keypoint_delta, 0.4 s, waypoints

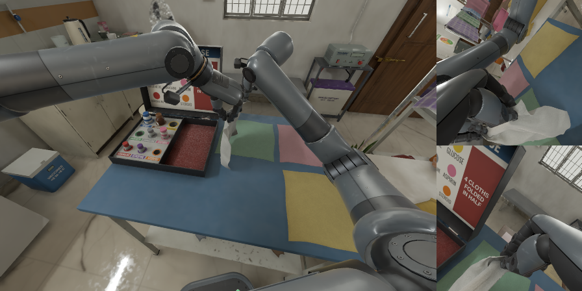R 100 316 569, -14 99 2, -1 -3 100, 0, tips 16 37 124, 24 48 124, 6 47 125, -14 43 56. L 25 272 379, 4 94 32, -100 2 8, 0, tips 17 -41 124, 24 -53 125, 6 -51 126, -14 -43 56. Base. Head -11 46. Camera 521, 0 72 70, 100 0 0

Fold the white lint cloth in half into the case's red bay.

R490500502500500500500500500t502520493i499493497m500492495r500500500 L490499500t502481492i499509497m500511494r500501501 B500500500
